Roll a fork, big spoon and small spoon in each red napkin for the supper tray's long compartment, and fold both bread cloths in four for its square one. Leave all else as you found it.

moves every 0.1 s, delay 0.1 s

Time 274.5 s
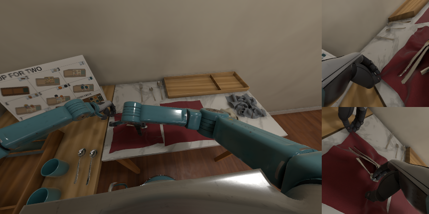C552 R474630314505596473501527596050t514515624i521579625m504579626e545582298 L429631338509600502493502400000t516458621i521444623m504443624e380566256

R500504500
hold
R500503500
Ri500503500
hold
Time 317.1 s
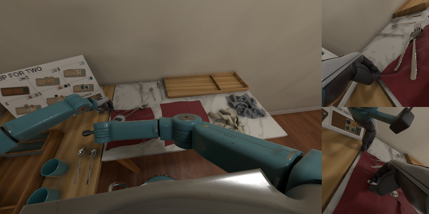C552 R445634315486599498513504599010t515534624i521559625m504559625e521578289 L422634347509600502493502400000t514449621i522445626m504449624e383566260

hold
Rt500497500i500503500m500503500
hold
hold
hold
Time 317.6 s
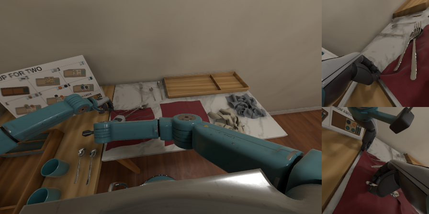C552 R445634315486599498513504599018t515531624i521563625m504563625e521578289 L422634347509600502493502400000t514449621i522445626m504449624e383566260

R500501499t500497500i500503500m500503500
hold
hold
hold
R500498500t500498500i500502500m500502500
R500496500
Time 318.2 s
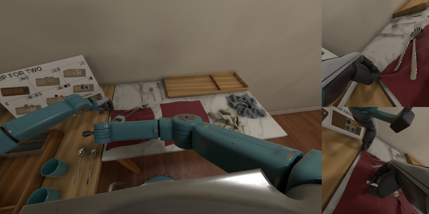C552 R445634315486599498513504599023t515528624i521566625m504566625e521579288 L422634347509600502493502400000t514449621i522445626m504449624e383566260

R501493500
R503489500
R503488501
R502490501
R501494500
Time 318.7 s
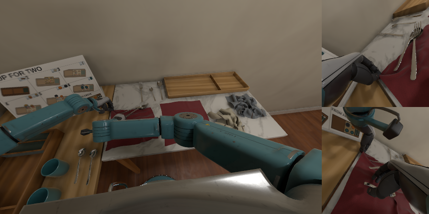C552 R446630315486599498513503599027t515526624i521568625m504568625e522578290 L422634347509600502493502400000t514449621i522445626m504449624e383566260

R500497500
hold
hold
hold
R504500500500500499500
R510500501500499499500e509499507
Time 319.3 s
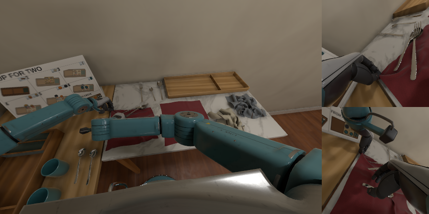C552 R446628315486599498513504599027t515526624i521568625m504568625e523577291 L422634347509600502493502400000t514449621i522445626m504449624e383566260

R518499503500496498500
R526498505501494497500
R533498506501493496500
R537499506501493495500
R537500507501493495500e536499515
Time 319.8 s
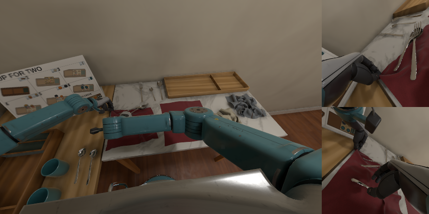C552 R457628317490600499506502600027t515526624i521568625m504568625e533578296 L422634347509600502493502400000t514449620i522445626m504449624e383566260

R536501507501492496500e535496514
R534501507500492496500
R532502506500493497500
R527505505500494497500
R522506505500495498500
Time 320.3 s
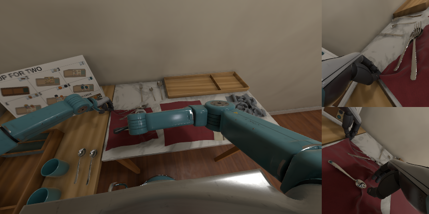C552 R476628321497600500492500600027t515526624i521568625m504568625e552577303 L422634347509600502493503400000t514449620i522445626m504449624e383566260

R515506504500496498500
R508507502
R503506501
R501504500
hold
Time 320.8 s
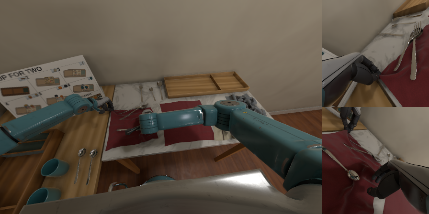C552 R483631323500600500486500599027t515526624i521568625m504568625e560578303 L422634347509600502493502400000t514449620i522445626m504449624e383566260

hold
hold
R500502500
R501505500
R501507500
R502507500t500499500i500501500m501501500
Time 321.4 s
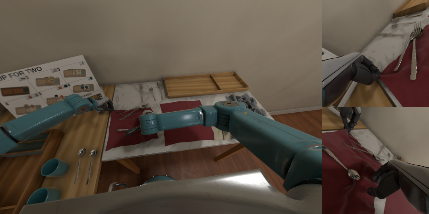C552 R483633322500600500486500599027t515526624i521568625m504568625e560578303 L422634347509600502493502400000t514449620i522445626m504449624e383566260

R502506500
R503504501t500498500i500502500m500502500
R504502501
R505500501t500498500i500502500m500502500e505497502
R505500501e505497503
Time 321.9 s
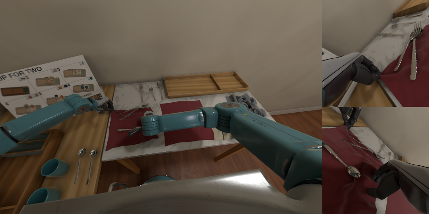C552 R484635323500600500486500599030t515525624i521569625m504570625e561579302 L422634347509600502493502400000t514449620i522445626m504449624e383566260

R505500501t500497500i500502500m500502500e505498501
R506500500e506499500
R506500500i500502500m500502500
R505499501
R503497501t501498500i500502500
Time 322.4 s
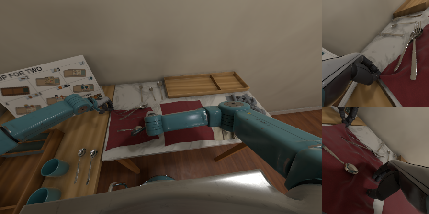C552 R488635323500600500486500599035t515522624i521572625m504572625e564578303 L422634347509600502493502400000t514449620i522445626m504449624e383566260

R503494501m500501500
R502493501
hold
hold
hold
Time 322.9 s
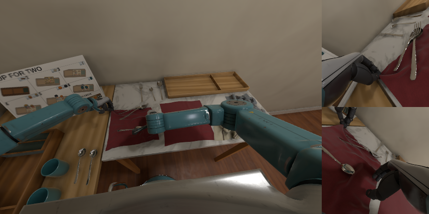C552 R489633323500600500486500599038t515520624i521573625m504573625e565577303 L422634347509600502493502400000t514449620i522445626m504449624e383566260

R498498502m500501500
R496495504499501500500t500497500i500502500m500503500
R492491507498502500500
R489489510497502500500t500497500i500503500
R484487515497503500500t500497500i500503500m500503500
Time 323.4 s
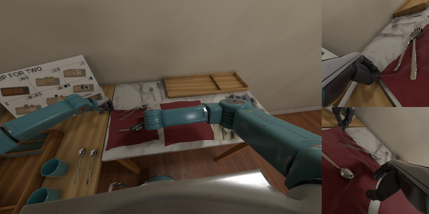C552 R486630326500600498488502599043t515518624i521575625m504576625e563576304 L422634347509600502493502400000t514449620i522445626m504449624e383566260

R479488517497504499500i500503500
R474491519497505500500t500496500i500504500m500503500
R470495521497505500500t500498500i500502500
R468498522497505500500t500496500i500503500m500503500e461489500
R467499523497505500500t500498500e458484499
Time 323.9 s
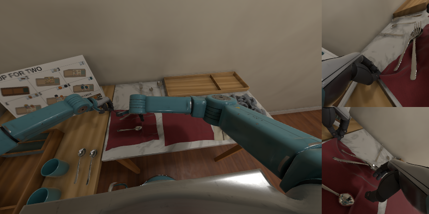C552 R473626335501600491496509600051t515514624i521580625m504580625e549573305 L422634347509600502493502400000t514449620i522445626m504449624e383566260

R467500524498505500500t500496500i500503500m500503500e456483494
R468500523498504501500t500498500
R474502518498503501500t500497500i500503500m500503500
R481505513499503500500m500502500
R488509508
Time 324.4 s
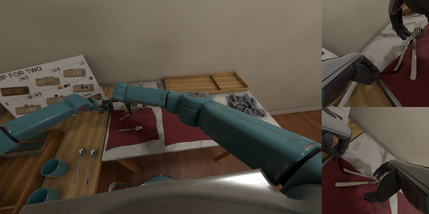C552 R458626346500599486504514599058t515510624i521583625m504584625e526565301 L422634347509600502493502400000t514449620i522445626m504449624e383566260

R494511504
R499512502
R500511501
R500508500
R500504500
